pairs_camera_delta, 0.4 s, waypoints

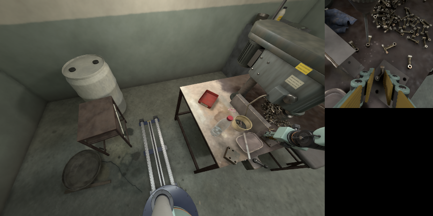R 811 213 819, 29 19 94, 79 50 -35, 26. Base. Camera 840, 0 -56 -83

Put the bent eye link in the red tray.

position x=-3 y=-1 z=+1 rotation rx=+0.0 ry=-0.2 rz=+0.2 grip=-25 | base forward=+0 left=+0 turn_left=+0.0
